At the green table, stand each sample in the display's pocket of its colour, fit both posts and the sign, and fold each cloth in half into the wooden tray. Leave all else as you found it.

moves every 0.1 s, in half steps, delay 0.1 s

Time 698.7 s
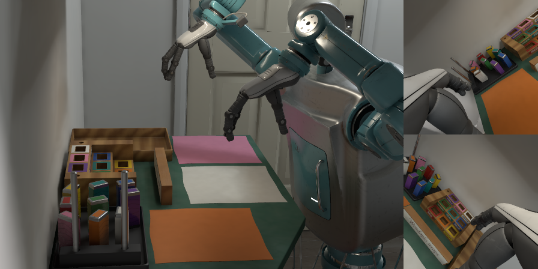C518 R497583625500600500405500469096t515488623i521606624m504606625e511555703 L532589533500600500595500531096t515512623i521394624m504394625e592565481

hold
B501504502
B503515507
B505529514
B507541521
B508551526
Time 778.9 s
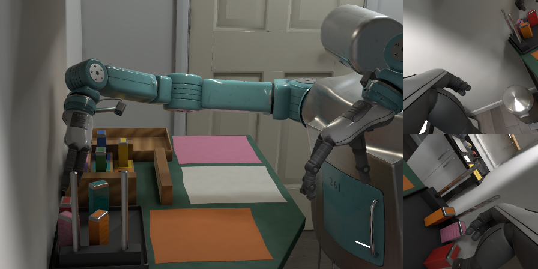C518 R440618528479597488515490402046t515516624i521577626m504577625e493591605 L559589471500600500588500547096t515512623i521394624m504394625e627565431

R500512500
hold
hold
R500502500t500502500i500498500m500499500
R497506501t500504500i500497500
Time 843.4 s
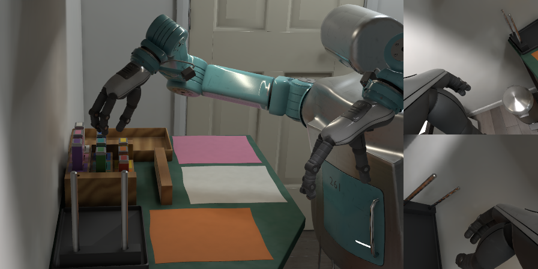C518 R459593542476597505437488423029t515525624i521569625m504569625e495584623 L559589471500600500588500547096t515512623i521394624m504394625e627565431

R518494438503478497500
R518494438502480496500
R518494438502480496500
R517494440503478497500
R517494440504478495500
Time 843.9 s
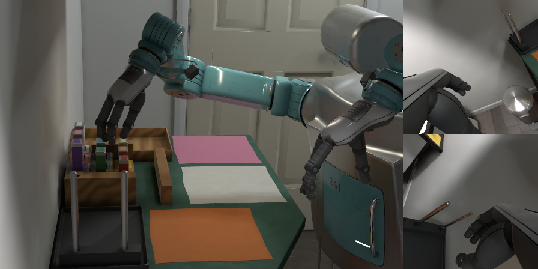C518 R464592526479598504453493412029t515525624i521569625m504569625e493582609 L559589471500600500588500547096t515512623i521394624m504394625e627565431

R518494438504480495500
R518494438503480497500
R518496438503478497500
R517498440503478497500
R515504450503482497500
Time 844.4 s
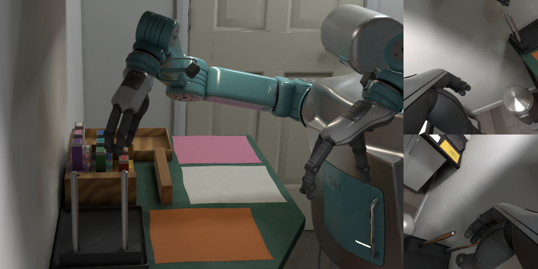C518 R469590509482598504471498404029t515525624i521569625m504569625e495579593 L559589471500600500588500547096t515512623i521394624m504394625e627565431

R512512462501488498500e508494471
R507516479501494498500
R501518494500498500500
hold
hold
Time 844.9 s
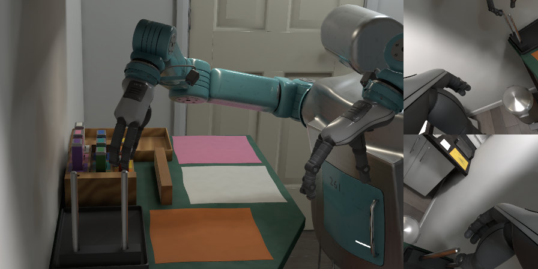C518 R471594502483598504479500402029t515525624i521569625m504569625e497578586 L559589471500600500588500547096t515512623i521394624m504394625e627565431

hold
R500504500
R500510500
R500514500
R498518499
R498520499
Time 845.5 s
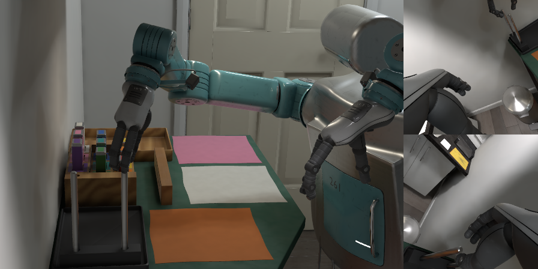C518 R471595502483598504479500402029t515525624i521569625m504569625e497580587 L559589471500600500588500547096t515512623i521394624m504394625e627565431

R500522500
R500524500
R500524500
R500520500
R500516500
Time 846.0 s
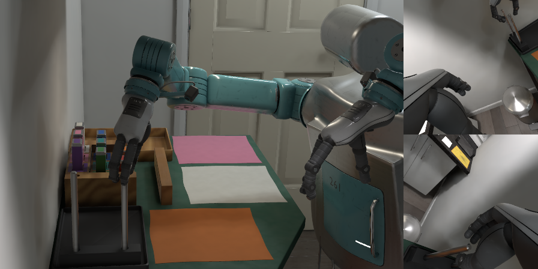C518 R471601502483598504479500402029t515525624i521569625m504569625e496584588 L559589471500600500588500547096t515512623i521394624m504394625e627565431

R500514500
R500510500
hold
hold
hold
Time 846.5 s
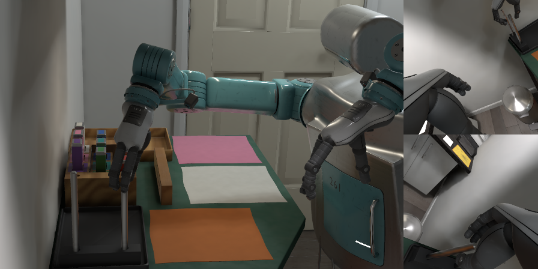C518 R471604502483598504479500402029t515525624i521569625m504569625e495585589 L559589471500600500588500547096t515512623i521394624m504394625e627565431

Rt501504500i500496500m500495500
hold
Rt500504500i500496500m500495500
Rt500503500i500496500m500495500
Rt500503500i500496500m500495500
Rt500503500i500496500m500495500
